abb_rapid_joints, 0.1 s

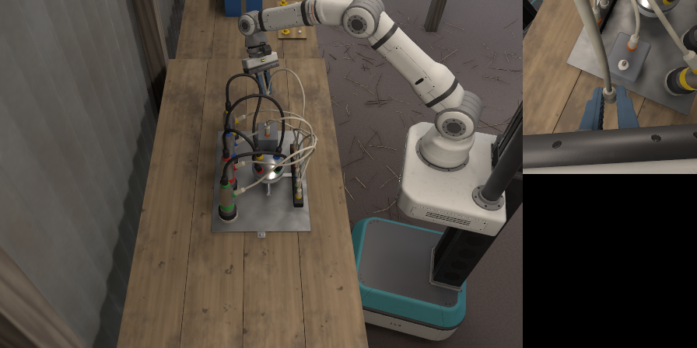R joints 11 50 66 18 89 -151, 653 -49 1006, -33 39 -86, 71 70 4, 14. Torso joints 531. Base. Camera 332 1122 2057, 18 -61 -77, -96 -28 0
MoveAbsJ [11.4,50.4,65.9,18.2,89.0,-151.3], vmax, fine, tool0;
g_MoveTo 14.0;
Set_torso [531.3];
Set_base [0.0,0.0,0.0];

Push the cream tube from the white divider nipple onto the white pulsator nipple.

MoveAbsJ [10.0,53.2,65.2,22.9,93.8,-148.3], vmax, fine, tool0;
g_MoveTo 0.0;
Set_base [0.2,0.0,0.0];
